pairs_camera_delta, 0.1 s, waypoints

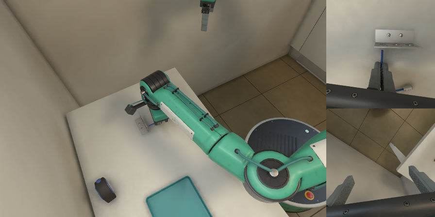R 167 -342 793, 7 55 84, -31 81 -50, 110. L -22 48 797, 0 56 83, -31 -79 53, 3. Camera 718, -7 -55 -83

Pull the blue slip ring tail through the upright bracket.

R: position x=+0 y=+1 z=+0 rotation rx=+0.0 ry=+0.0 rz=+0.0 | L: position x=+0 y=+0 z=+0 rotation rx=+0.0 ry=-0.3 rz=-0.2 grip=-2
